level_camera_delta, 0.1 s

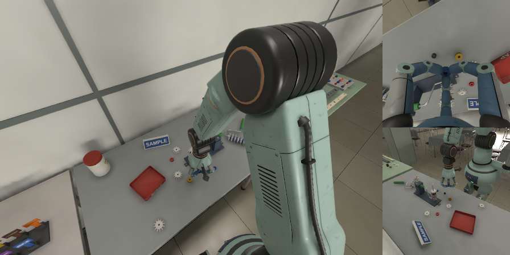R 36 654 343, 1 100 -1, -95 1 30, 15, tips 0 -17 131, 13 7 132, -13 7 132. Base. Camera 755, 0 73 69, 100 0 0

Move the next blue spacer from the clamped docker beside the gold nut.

R503553485500500500485t500504498i493497496m506496496
